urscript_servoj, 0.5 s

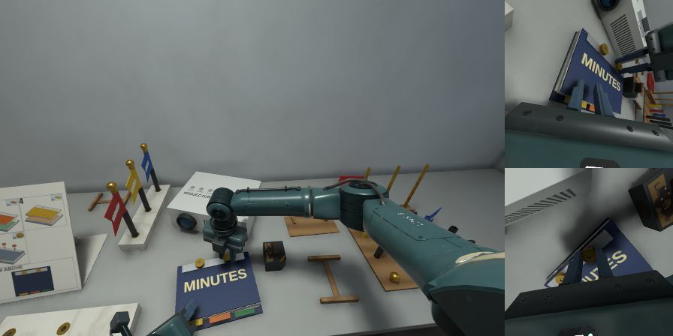R joints 65 26 -86 84 68 -80 -79, 477 -100 48, 1 0 -100, -66 -76 -1, 24. L joints 67 32 -125 120 -18 -61 -31, 376 25 50, 68 -46 -57, -5 -81 59, 19. Torso joints 437. Base. Head -22 34. Camera 111 -33 603, 77 -31 -56, -37 -93 0
servoj([1.1356, 0.4493, -1.5079, 1.4737, 1.1868, -1.4017, -1.3833]) # right
rq_move(199) # right
servoj([1.1634, 0.5553, -2.1882, 2.0986, -0.3190, -1.0709, -0.5447]) # left
rq_move(210) # left
set_torso([0.437])
set_base([0.000, 0.000, 0.0000])
set_head([-0.3779, 0.5927])

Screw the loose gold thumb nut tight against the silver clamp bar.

servoj([1.0576, 0.4374, -1.3931, 1.4663, 1.1175, -1.4677, -0.4224]) # right
rq_move(254) # right
servoj([1.1601, 0.5545, -2.1910, 2.0881, -0.3120, -1.0633, -0.5418]) # left
rq_move(207) # left
